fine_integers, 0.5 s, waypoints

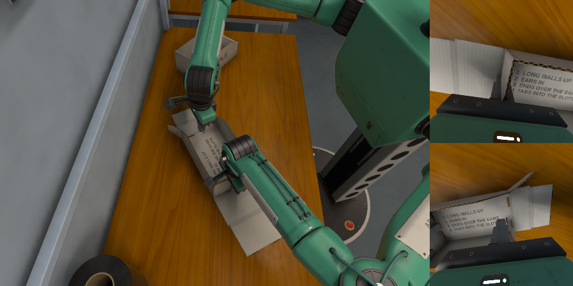R 581 -114 70, 0 0 -100, 22 -98 0, 0. L 529 88 15, 1 0 -100, 23 -97 0, 3. Base. Camera 684 395 789, -15 -52 -84, -97 24 3
58092,-11421,6996,-31208,-3499,22,0,52868,8813,1481,-31205,-3562,-132,302,0,0,0

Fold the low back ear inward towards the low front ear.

68062,-11284,9107,-30765,-3457,86,0,53005,8886,-81,-31197,-3688,-118,375,1,0,4
